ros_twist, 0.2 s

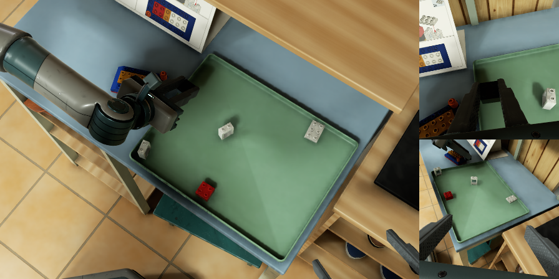R 528 -356 244, 41 64 -65, 84 -54 0, 128. L 664 116 95, 75 -4 -65, -6 -100 0, 30. Camera 293 -239 1140, 27 22 -94, 59 -81 -2

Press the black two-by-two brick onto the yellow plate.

right_twist: {linear: {x: 0.000, y: 0.000, z: 0.000}, angular: {x: 0.00, y: 0.00, z: 0.00}}
right_gripper: {position: 0.128}
left_twist: {linear: {x: -0.034, y: 0.179, z: -0.008}, angular: {x: 0.00, y: -0.01, z: 0.71}}
left_gripper: {position: 0.020}
